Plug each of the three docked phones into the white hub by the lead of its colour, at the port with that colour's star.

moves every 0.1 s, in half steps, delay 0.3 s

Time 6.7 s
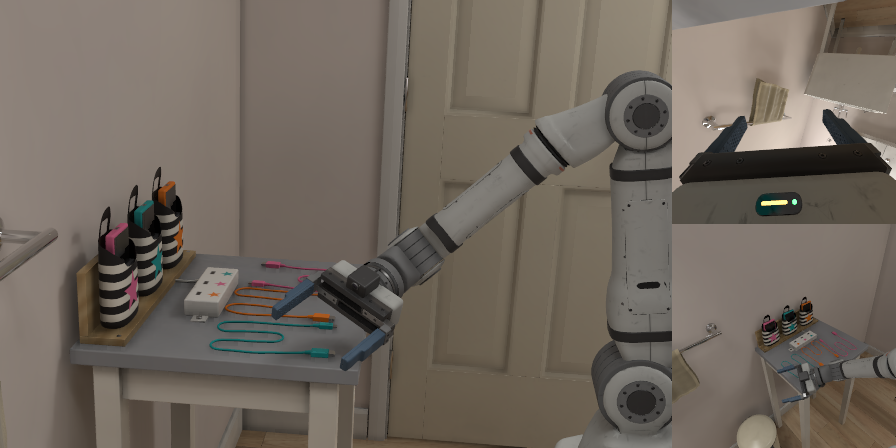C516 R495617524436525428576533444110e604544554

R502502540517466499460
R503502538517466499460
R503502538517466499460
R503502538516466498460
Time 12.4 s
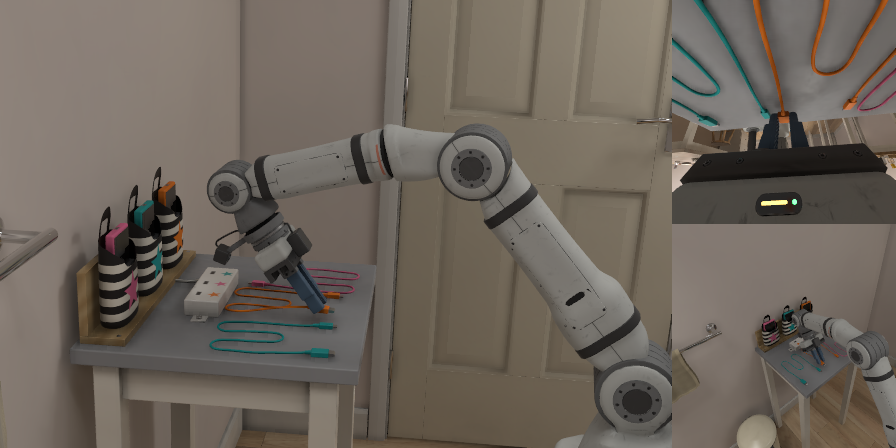C516 R499630587557582492515500599015e554566568

R463478504504498537500
R465478505506500538500
R462480506505500539500
R464480507503498538500
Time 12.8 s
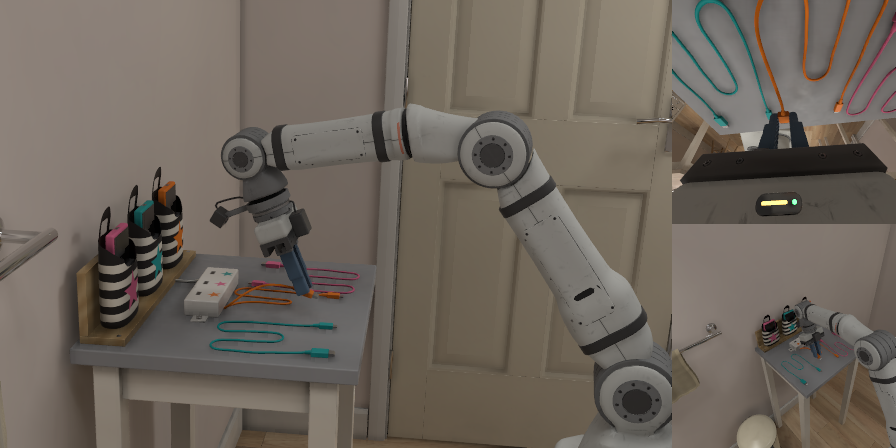C516 R492624588535593495514500599015e560561567

R464480507504498537500
R463482504504500537500
R463486504504500537500
R462490506504498537500
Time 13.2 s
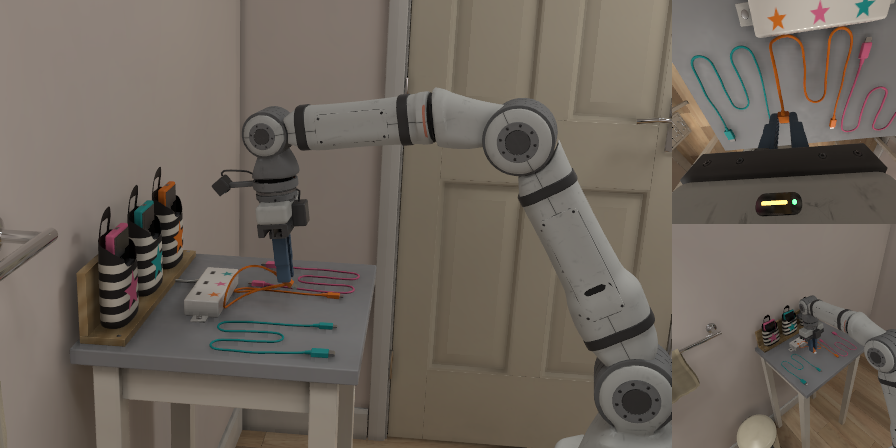C516 R484620590508600498513501599015e568556565

R461492505506498538500
R461492505506500538500
R462492506504500537500
R462494506504498537500
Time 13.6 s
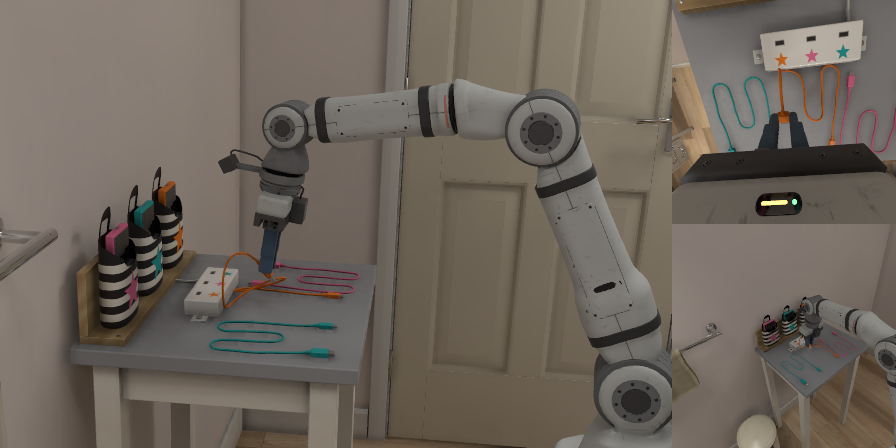C516 R476617591482598501513501599015e576553564

R462494506505498539500
R462494506505500539500
R459494507504500537500
R451498505504498534500
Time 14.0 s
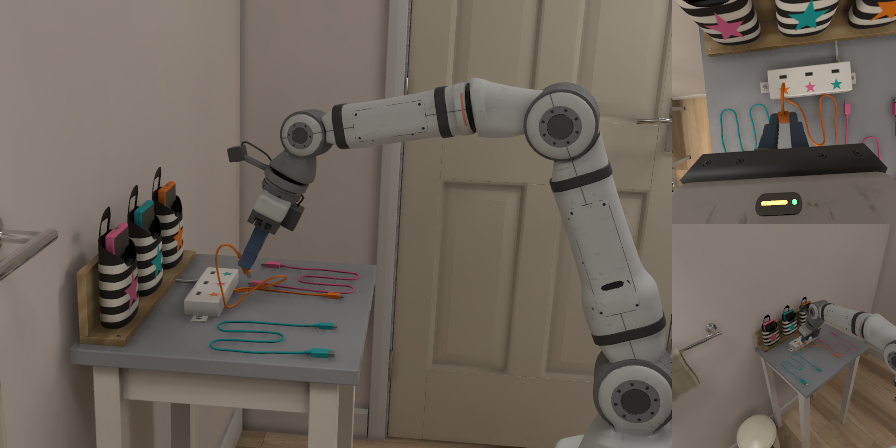C516 R468615592456590505512501599015e581550562

R445504507504498534500
R450512507504500527500
R459516507502500518500
R477516502502500508500
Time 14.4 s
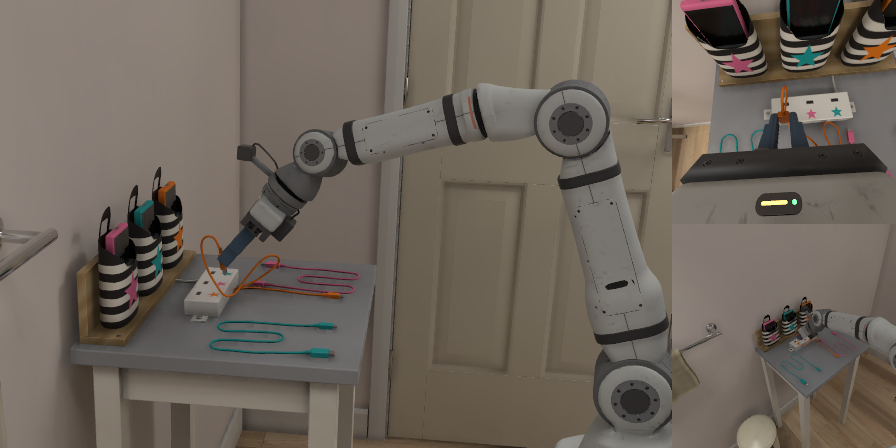C516 R459614593434575507511500599015e584549562

R492512502
R501504498
hold
R500502500
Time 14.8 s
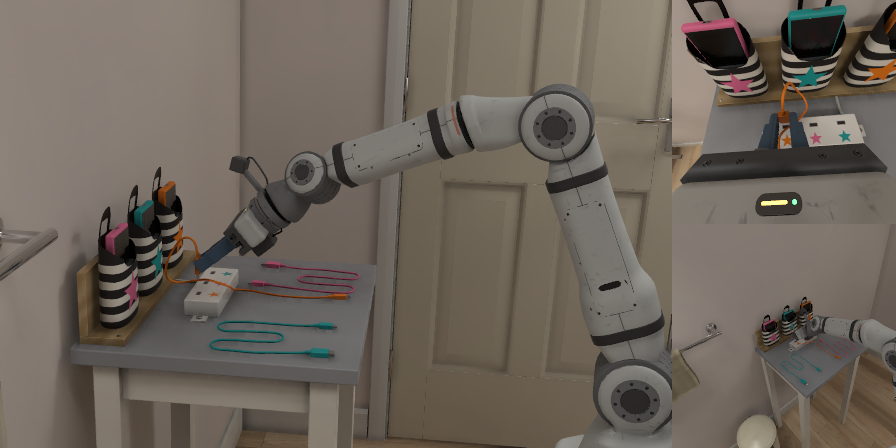C516 R450618594424564508511500599015e579551563

R500500500
hold
hold
hold
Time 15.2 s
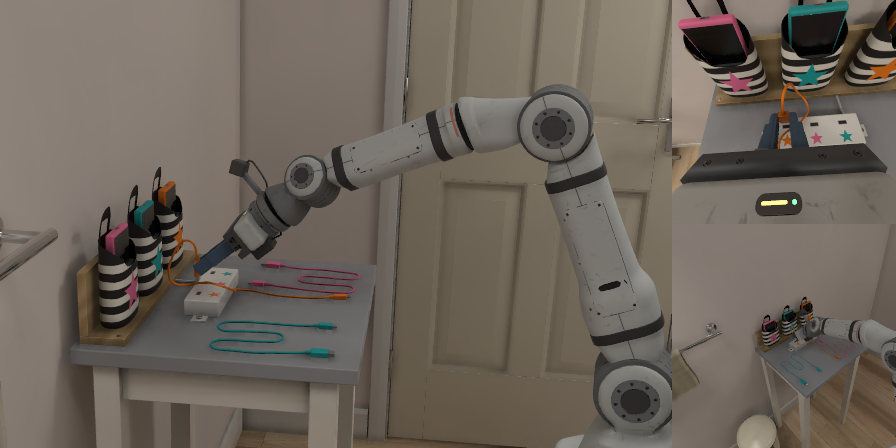C516 R450618594424564508511500599015e579551563

R493504500501500503500
R486510500
R488520499
R500524500
R511516502
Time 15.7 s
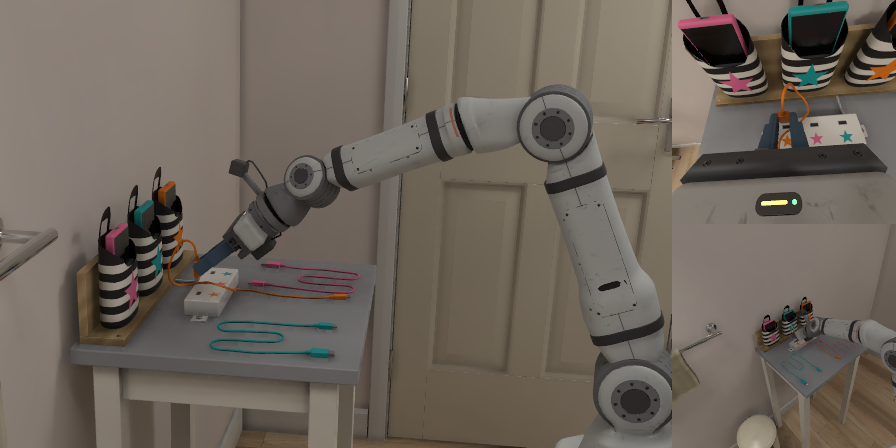C516 R450618594423564508511500599015e578551563

R514506504
R511500502
R504500501
R500504500
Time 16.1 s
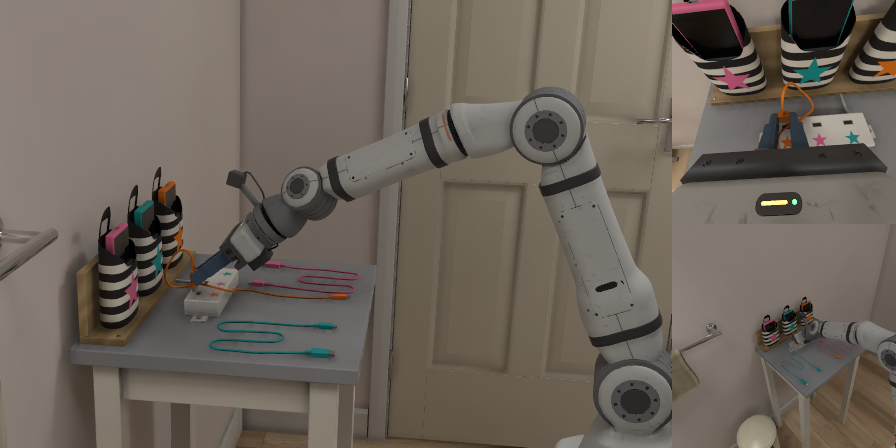C516 R449623594423563508511500599015e577552564

R500510500
R500516500
R500520500
R500528500
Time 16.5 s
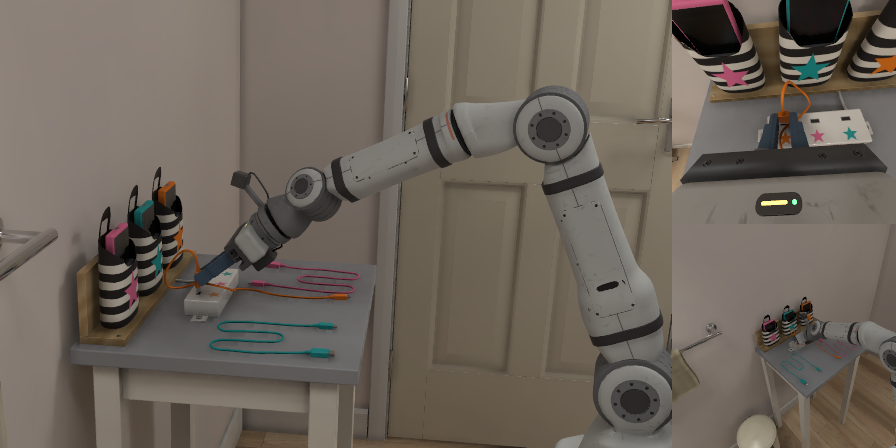C516 R450623595423563508511500599015e578552564

R500536500
R500532500
hold
hold
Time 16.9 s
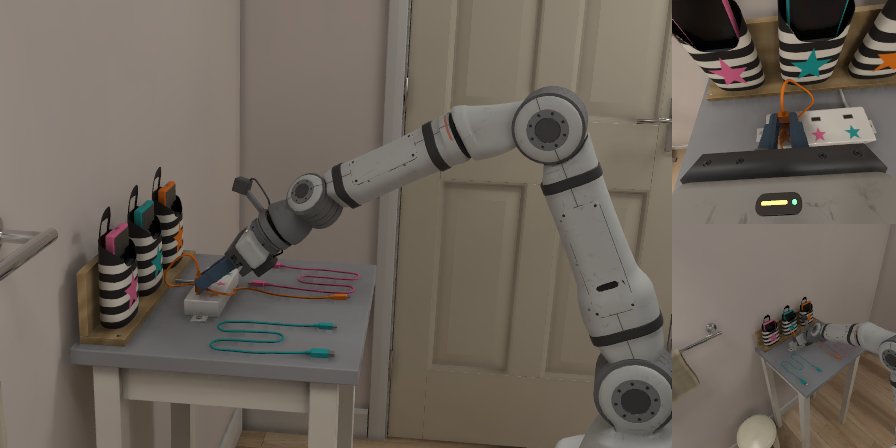C516 R450625595422562509511500599015e577552564

R500514500
R500502500499500494513
R500500500
hold
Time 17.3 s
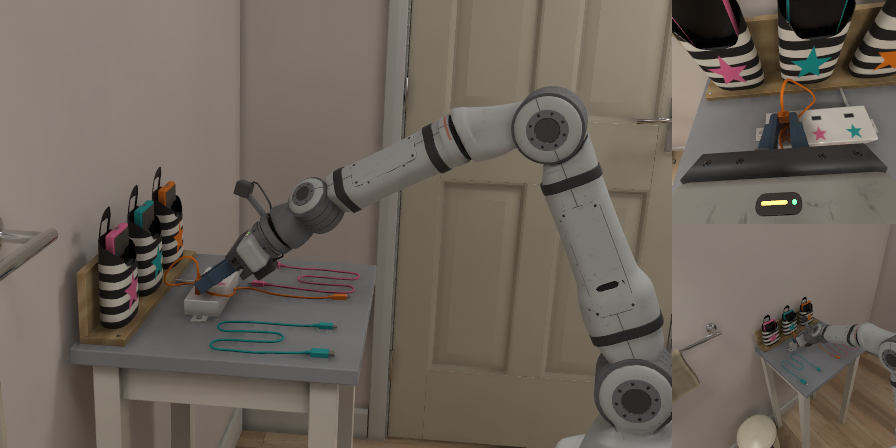C516 R451626595421561509511500599015e577552564

R500498500
hold
hold
hold
